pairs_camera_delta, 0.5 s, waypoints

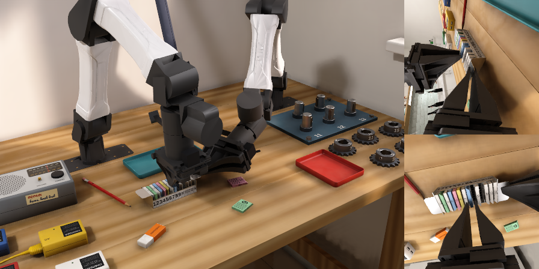R -63 98 959, 6 87 50, 82 -33 47, 13. L -15 84 1012, -59 67 -45, 30 70 65, 6. Camera 1347, -3 -90 -44

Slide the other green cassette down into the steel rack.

R: position x=+14 y=-17 z=-13 rotation rx=-0.4 ry=+11.2 rz=+5.8 grip=+31 | L: position x=+0 y=+0 z=+0 rotation rx=+0.1 ry=-0.1 rz=+0.0 grip=-3
